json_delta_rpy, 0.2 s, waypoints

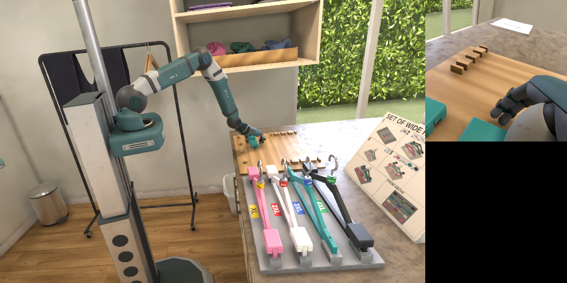R 648 235 41, 12 48 -87, 97 -25 0, 56, tips 15 11 125, 21 82 125, 5 82 125. Base. Camera 169 -946 603, 18 90 -39, 97 -24 -10

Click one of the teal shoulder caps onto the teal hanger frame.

{"arm": {"position": {"x": 0.1, "y": 0.1, "z": -11.1}, "rotation": {"roll": 0.0, "pitch": -0.1, "yaw": -0.1}, "grip": 0.58, "thumb": {"thumb_x": 0.1, "thumb_y": -0.7, "thumb_z": 0.0}, "index": {"index_x": 0.0, "index_y": -0.1, "index_z": 0.0}, "middle": {"middle_x": 0.0, "middle_y": -0.1, "middle_z": 0.0}}, "base": {"forward": -0.2, "left": 0.0, "turn_left": 0.0}}
